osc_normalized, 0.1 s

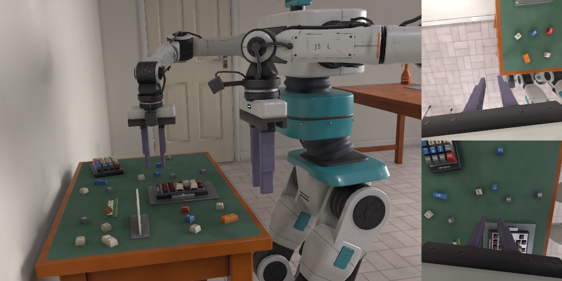R 488 -43 848, -2 -8 -100, -99 17 0, 31. L 330 410 912, 0 0 -100, 0 -100 0, 33. Base. Camera 607 1160 1181, -22 -95 -22, -97 24 -4

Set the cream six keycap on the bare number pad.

[0.033, -0.088, -0.014, -0.009, 0.011, -0.309, 0.52, 0.000, 0.000, 0.000, 0.000, 0.000, 0.000, 0.49, 0.000, 0.000, 0.000]
